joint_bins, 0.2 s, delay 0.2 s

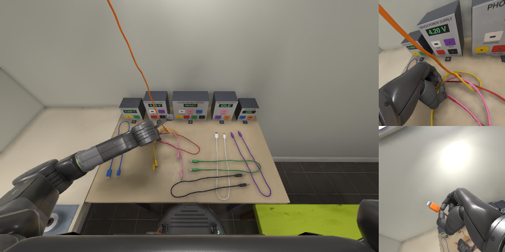R joints 140 3 -82 83 -103 80 -41, 430 169 1411, 43 72 -54, 86 -51 0, 0, tips 17 37 106, 19 52 108, 7 45 62, -10 43 56, -22 42 51. L joints 42 38 -62 115 -164 92 -79, 458 158 821, 10 -20 -97, -82 -57 3, 0, tips 17 -37 106, 19 -56 108, 6 -44 74, -10 -40 66, -21 -39 60. Torso joints 299. Base. Head 0 50. Camera 86 2 1383, 61 0 -79, 0 -100 0

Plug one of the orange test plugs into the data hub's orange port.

128 128 128 127 128 128 128 0 128 128 128 128 128 128 128 128 128 128 128 128 128 128 128 130 129 125 127 128 126 130 0 128 128 128 128 128 128 128 128 128 128 128 128 128 128 128 127 128 128 128 128 128
